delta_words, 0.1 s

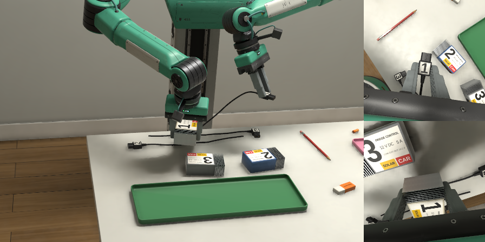R 51 796 1456, 2 97 26, -100 0 9, 60. L 263 688 1528, 41 88 -24, -51 1 -86, 21. Camera 865, 2 46 89, 100 -5 0

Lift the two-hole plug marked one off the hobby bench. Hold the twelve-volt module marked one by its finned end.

R right 20 away 13 ccw 6 close 10 L left 2 up 23 near 2 cw 14 close 20
